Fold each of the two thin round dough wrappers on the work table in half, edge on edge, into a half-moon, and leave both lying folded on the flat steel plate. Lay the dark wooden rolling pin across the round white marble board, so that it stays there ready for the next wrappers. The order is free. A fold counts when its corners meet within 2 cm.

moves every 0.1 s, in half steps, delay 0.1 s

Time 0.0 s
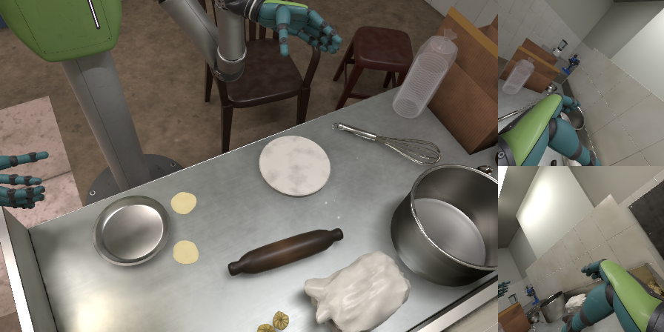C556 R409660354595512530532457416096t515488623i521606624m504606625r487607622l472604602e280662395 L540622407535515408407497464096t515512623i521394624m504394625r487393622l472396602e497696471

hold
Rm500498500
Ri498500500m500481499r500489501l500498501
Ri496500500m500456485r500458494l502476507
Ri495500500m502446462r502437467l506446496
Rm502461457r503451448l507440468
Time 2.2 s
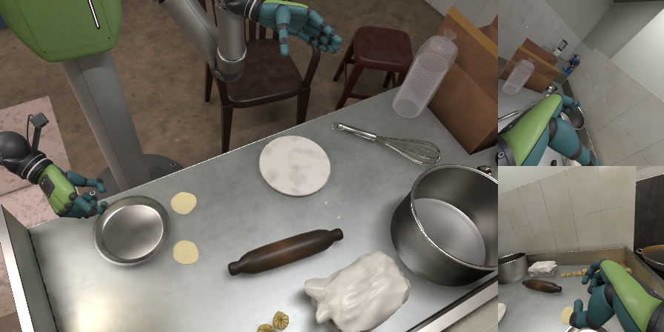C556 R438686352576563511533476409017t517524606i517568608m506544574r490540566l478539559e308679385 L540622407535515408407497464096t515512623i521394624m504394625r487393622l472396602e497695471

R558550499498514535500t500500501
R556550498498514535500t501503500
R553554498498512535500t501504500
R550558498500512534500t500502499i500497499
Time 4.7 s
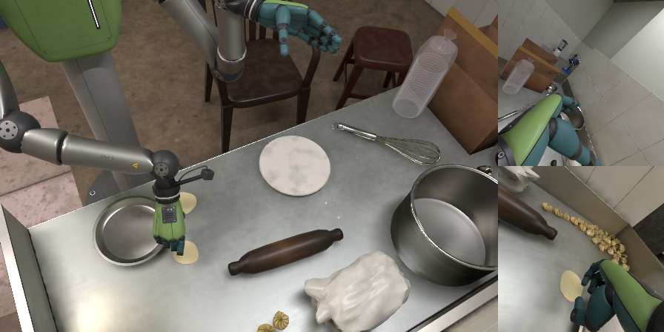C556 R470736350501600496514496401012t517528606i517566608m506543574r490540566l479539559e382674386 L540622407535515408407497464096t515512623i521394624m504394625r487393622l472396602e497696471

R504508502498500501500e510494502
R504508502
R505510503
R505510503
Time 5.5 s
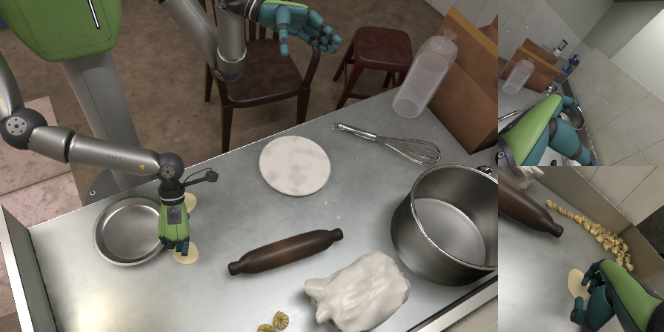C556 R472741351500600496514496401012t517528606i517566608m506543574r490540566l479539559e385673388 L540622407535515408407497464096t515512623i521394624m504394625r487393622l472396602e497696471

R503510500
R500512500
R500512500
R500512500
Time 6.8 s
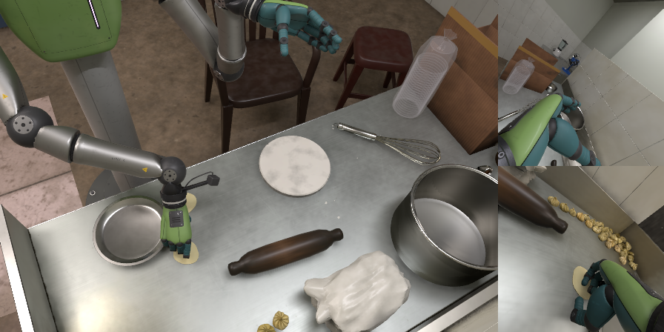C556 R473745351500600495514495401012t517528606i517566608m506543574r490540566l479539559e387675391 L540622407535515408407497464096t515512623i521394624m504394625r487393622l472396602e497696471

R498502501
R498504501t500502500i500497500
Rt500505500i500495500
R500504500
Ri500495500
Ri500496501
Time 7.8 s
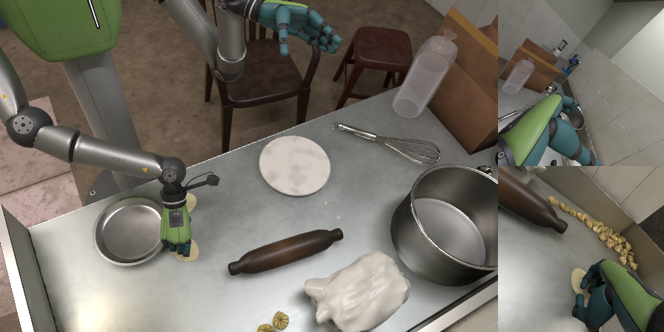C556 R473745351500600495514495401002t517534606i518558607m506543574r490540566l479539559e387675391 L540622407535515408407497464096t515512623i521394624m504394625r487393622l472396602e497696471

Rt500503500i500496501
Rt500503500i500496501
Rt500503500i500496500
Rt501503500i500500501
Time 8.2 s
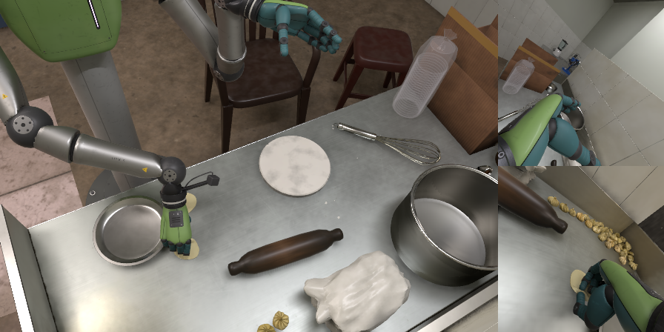C556 R473745351500600495514495401000t517537607i519553608m506543574r490540566l479539559e387675391 L540622407535515408407497464096t515512623i521394624m504394625r487393622l472396602e497696471

Rt500505499i500501500
hold
Rt500500499
Rt501503498i501496499m500500499r500500499
Rt501506496i501493497m500500497r500500497l500500497
R500502500500500500500t501508495i501492496l501500497
R500492503497500500500t501508496m500500497r500500497
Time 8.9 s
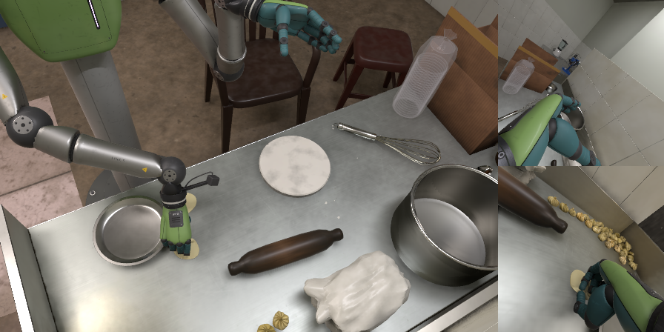C556 R473745351500600495514495401000t517539606i519553607m506544572r490540564l479539558e387675391 L540622407535515408407497464096t515512623i521394624m504394625r487393622l472396602e497696471

R498480501494500499500m500500497r500500497l501501498
R500466497492500499500m500500497r500500497l500500498
R502456496490500498500m500500497r500500497l500500498
R502444496487500497500m500500497r500500497l500500498
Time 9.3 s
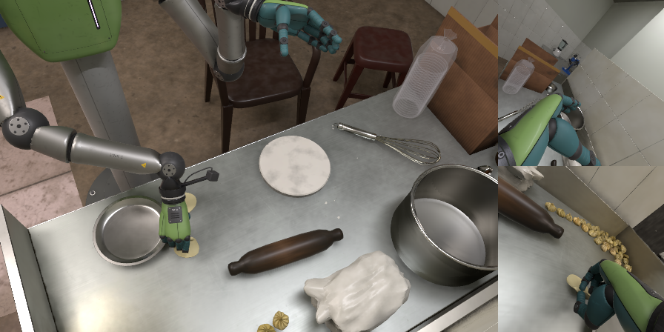C556 R473740351501600490514490401000t517539606i519553607m506544568r490540561l479540555e385674389 L540622407535515408407497464096t515512623i521394624m504394625r487393622l472396602e497696471

R501436492486500499500m500500497l500501498
R502442493486500499500m500500497r500501498l500501498e495478481
R502458496489500499500e499480486
R500478497m500501498r499501499l500501499
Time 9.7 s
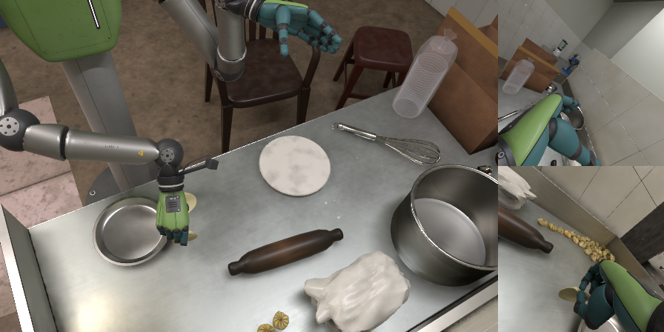C556 R473727349503598480514480403000t517539606i519553607m506544565r491540558l479540552e383671385 L540622407535515408407497464096t515512623i521394624m504394625r487393622l472396602e497696471

Rr499501499l500501499
hold
Rr500501499
Rr500501499
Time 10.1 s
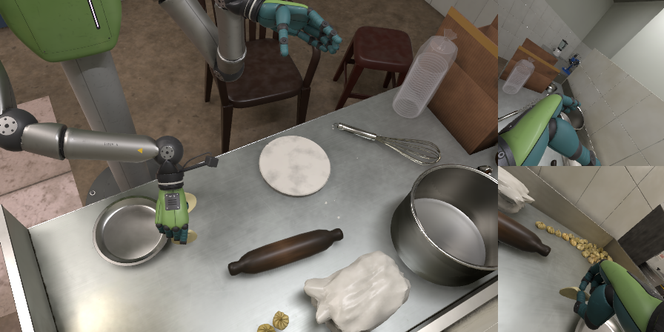C556 R473726349503598479514479403000t517539606i519553607m506545563r490541557l478542551e383669384 L540622407535515408407497464096t515512623i521394624m504394625r487393622l472396602e497696471

Rr500502499
hold
hold
hold
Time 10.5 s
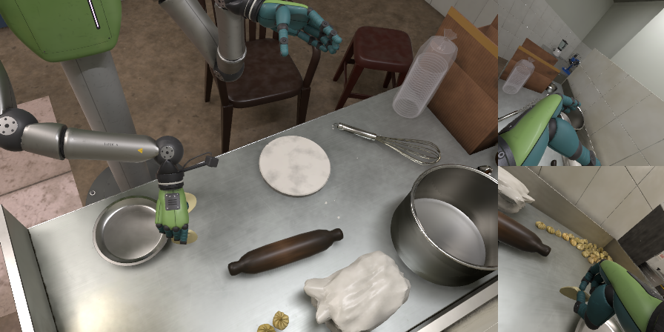C556 R473726349503598479514479403000t517539606i519553607m506545563r490543556l478542551e383669384 L540622407535515408407497464096t515512623i521394624m504394625r487393622l472396602e497696471

hold
hold
hold
hold
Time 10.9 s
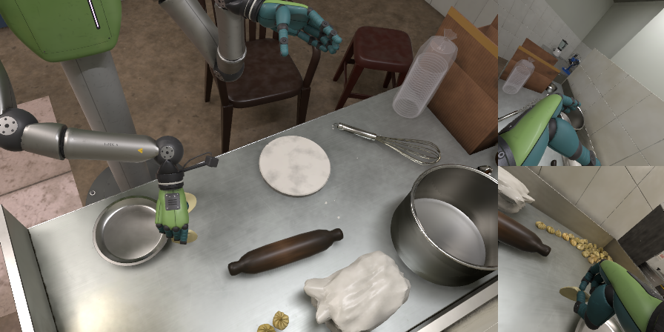C556 R473726349503598479514479403000t517539606i519553607m506545563r490543556l478542551e383669384 L540622407535515408407497464096t515512623i521394624m504394625r487393622l472396602e497696471

hold
hold
hold
hold
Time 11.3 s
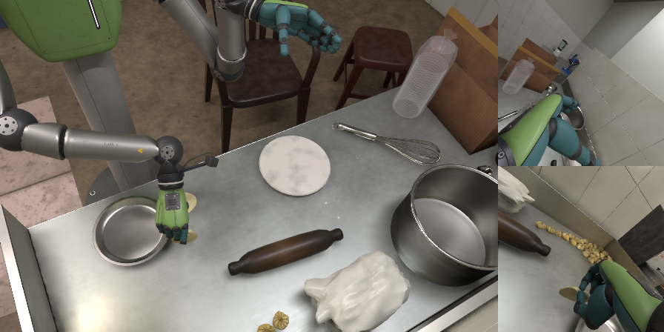C556 R473726349503598479514479403000t517539606i519553607m506545563r490543556l478542551e383669384 L540622407535515408407497464096t515512623i521394624m504394625r487393622l472396602e497696471

hold
R478500505497492500500
R452500514496484498500
R427504521495474497500
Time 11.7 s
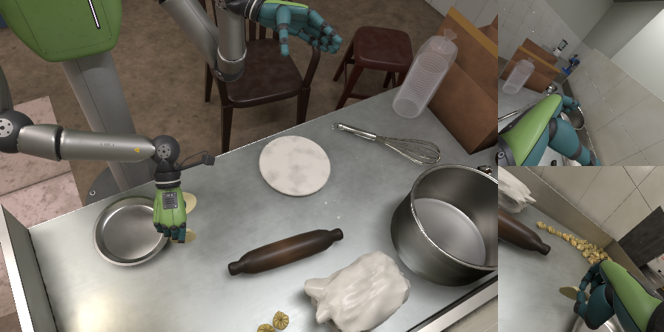C556 R470725350504598478518478404000t517539606i519553607m506545563r490543556l478542551e381670383 L540622407535515408407496464096t515512623i521394624m504394625r487393622l472396602e497696471

R414506527492468496500
R405506529492466496500e373500462
R403504530493466498500e374490469
R406506528493464498500e377486479
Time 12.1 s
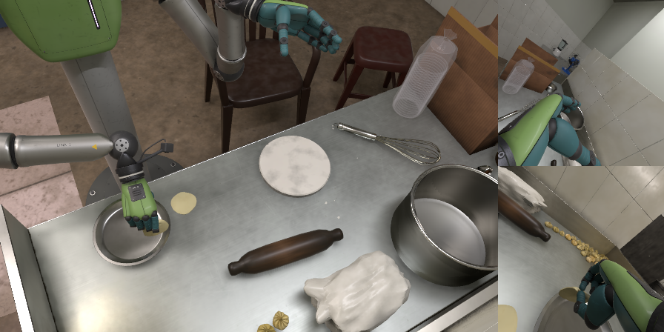C556 R452726355512596474538472412000t517539606i519553607m506545563r490543556l478542551e356672374 L540622407535515408407497464096t515512623i521394624m504394625r487393622l472396602e497696471

R417510525496468498500e389484488
R448520512507478505500
R481528495517490512500
R504528483519496513500
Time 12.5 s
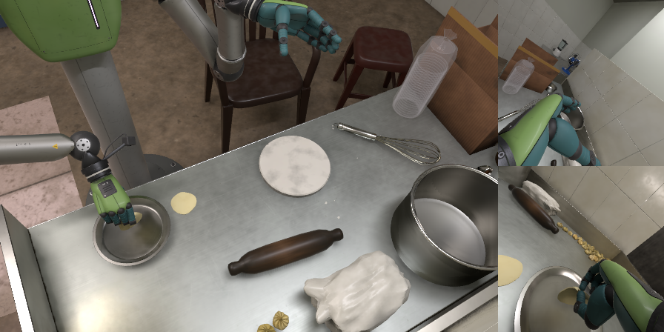C556 R437729360515596478555473421000t517539606i519553607m506545563r490543556l478542551e335669371 L539622407535515408407497464096t515512623i521394624m504394625r487393622l472396602e497696471

R513522479512500508500
R519516479505500503500
R518512478
R518510478
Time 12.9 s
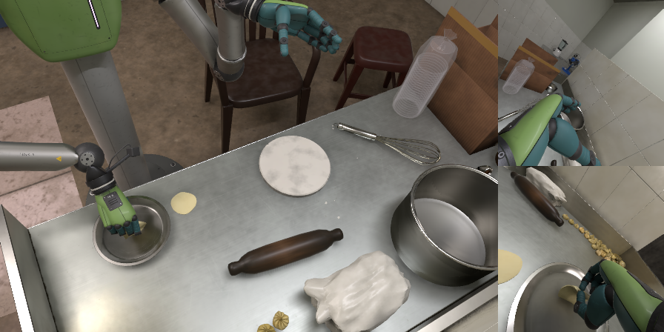C556 R440734355510598485557482420000t517539606i519553607m506545563r490543556l478542551e338668371 L540622407535515408407497464096t515512623i521394624m504394625r487393622l472396602e497696471

R515510480e517496499
R510508487
hold
hold
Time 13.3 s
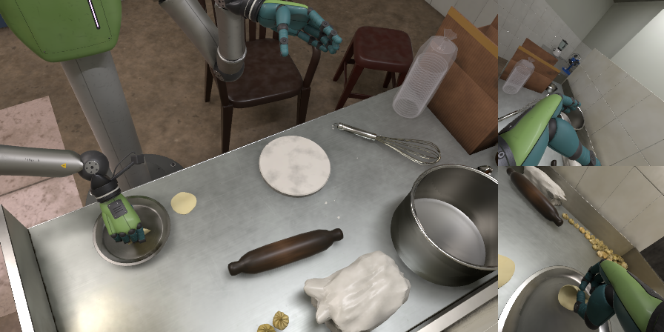C556 R443736352510598485557482420000t517539606i519553607m506545563r490543556l478542551e341667371 L540622407535515408407497464096t515512623i521394624m504394625r487393622l472396602e497696471

hold
R498510501503500500500
R495522504
R494524508
R492522512
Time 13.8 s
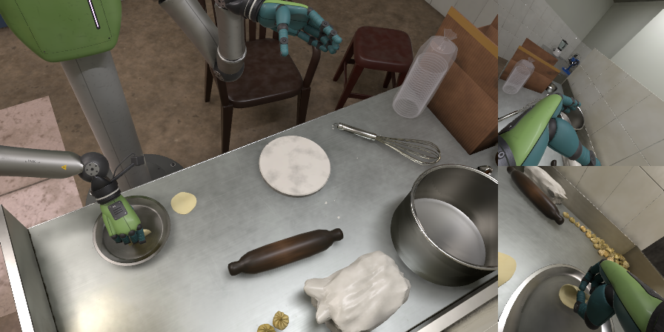C556 R442738352510599486557483420000t517539606i519553607m506545563r490543556l478542551e341669371 L540622407535515408407497464096t515512623i521394624m504394625r487393622l472396602e497696471

R492522512501500502500
R492518509
R497510505501500502500
hold
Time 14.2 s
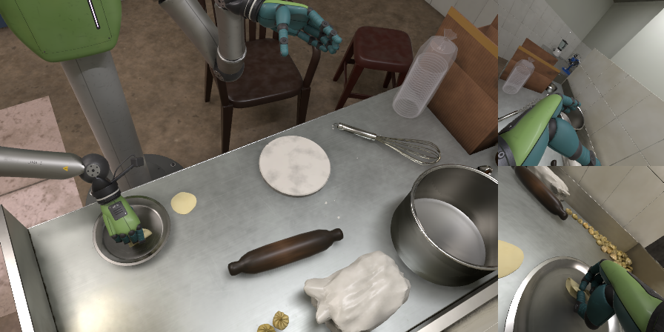C556 R441742355509599487557484420000t517539606i519553607m506545563r490543556l478542551e340671372 L540622407535515408407497464096t515512623i521394624m504394625r487393622l472396602e497696471

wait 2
Rt501507496i501494497r500500501
R500498500t501503498i501498499m500498503r500499502l501498502
R500496500t500494500i499507500m500500506r500499505l500499504
R500492500499500498500t500489500i498513500m500500506r500498505l500499505
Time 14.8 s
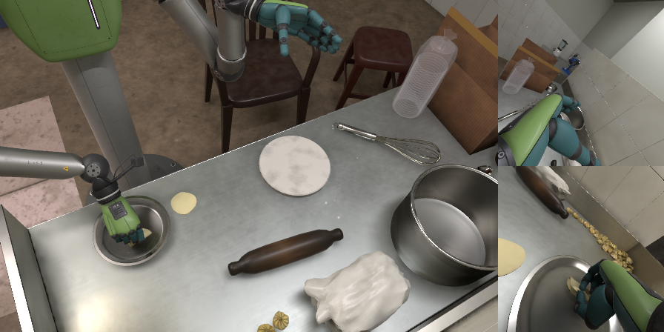C556 R440743355509599487557484419000t517538606i519554607m506543565r490542558l479540552e340671373 L540622407535515408407497464096t515512623i521394624m504394625r487393622l472396602e497696471

R498476501493500495500t500488501i498513501m500500506l500499504
R500460503488500492500t500494500i499507500m500500505r500500502l500500502e485490494
R503450510485498489500m500500504r500500502l500500502e486490496
R511450520484494490500r500500502e490494498
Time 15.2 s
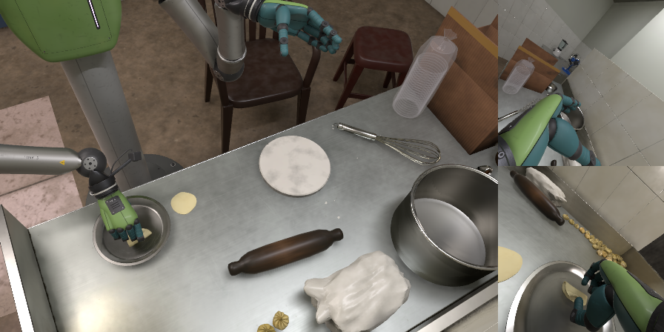C556 R441736355513597481556477421013t517527606i517567607m506544573r490541562l478540557e339670372 L540622407535515408407497464096t515512623i521394624m504394625r487393622l472396602e497696471

R527468540493482498500i500499500r500500502e512492495
R544492557506474508500r500500502l501500501e535486492
R553508565514470514500e551484492
R554514569514468517500r500499501e559484496
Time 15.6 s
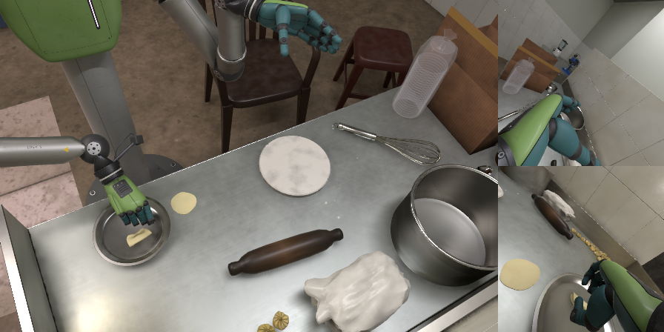C556 R448731365516597482567477430013t517527606i517566607m506544574r490541565l478540559e341668371 L540622407535515408407497464096t515512623i521394624m504394625r487393622l472396602e497696471

R554514569513468515500r500499501l500499501e561484499
R553512568514470514500e564484502
R545510558513474513500e557486503
R535508546510480510500e545488504
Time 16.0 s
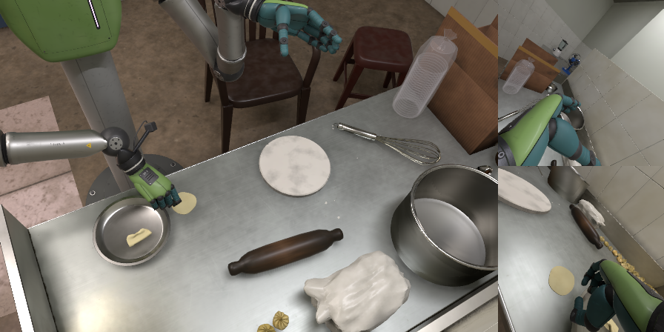C556 R459734380507600495584491446013t517527606i517566607m506544574r490540566l478539560e354665370 L540622407535515408407497464096t515512623i521394624m504394625r487393622l472396602e497696471

R519506526505488506500
R506502508501496502500
hold
hold
hold
